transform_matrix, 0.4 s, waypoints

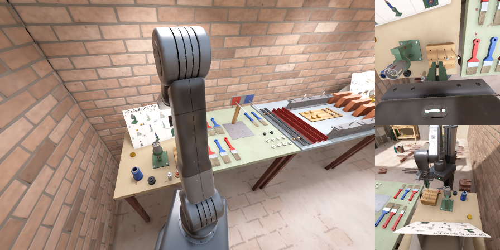R 451 168 227, 2 -1 -100, 42 -91 2, 5. Base. Camera -86 17 768, 74 14 -66, 19 -98 0
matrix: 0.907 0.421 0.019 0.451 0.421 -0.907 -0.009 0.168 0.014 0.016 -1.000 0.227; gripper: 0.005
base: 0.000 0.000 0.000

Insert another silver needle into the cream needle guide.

matrix: 0.907 0.420 0.019 0.435 0.421 -0.907 -0.010 0.190 0.013 0.017 -1.000 0.307; gripper: 0.000
base: 0.000 0.000 0.001
